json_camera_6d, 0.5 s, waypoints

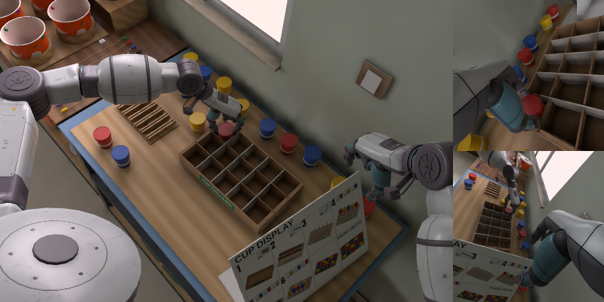R 304 58 900, -3 54 84, -37 -79 50, 48, tips 22 11 153, 22 104 155, 8 55 93. L -2 -79 1347, -2 54 84, -100 -1 -2, 31, tips 21 -23 153, 22 -93 154, 9 -55 81. Camera 1169, 2 -54 -84
{"right": {"position": [0.304, 0.058, 0.900], "rotation": [-0.929, 0.297, -0.219, -0.369, -0.787, 0.495], "gripper": 0.048, "thumb": [0.022, 0.011, 0.153], "index": [0.022, 0.104, 0.155], "middle": [0.008, 0.055, 0.093]}, "left": {"position": [-0.002, -0.079, 1.347], "rotation": [0.001, 0.840, -0.542, -1.000, -0.013, -0.021], "gripper": 0.031, "thumb": [0.021, -0.023, 0.153], "index": [0.022, -0.093, 0.154], "middle": [0.009, -0.055, 0.081]}}

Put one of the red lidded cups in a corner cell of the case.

{"right": {"position": [0.304, 0.058, 0.900], "rotation": [-0.929, 0.297, -0.219, -0.369, -0.787, 0.495], "gripper": 0.048, "thumb": [0.022, 0.011, 0.153], "index": [0.022, 0.105, 0.155], "middle": [0.008, 0.055, 0.092]}, "left": {"position": [-0.002, -0.086, 1.336], "rotation": [0.001, 0.840, -0.543, -1.000, -0.013, -0.021], "gripper": 0.040, "thumb": [0.021, -0.015, 0.153], "index": [0.022, -0.100, 0.155], "middle": [0.009, -0.055, 0.081]}}
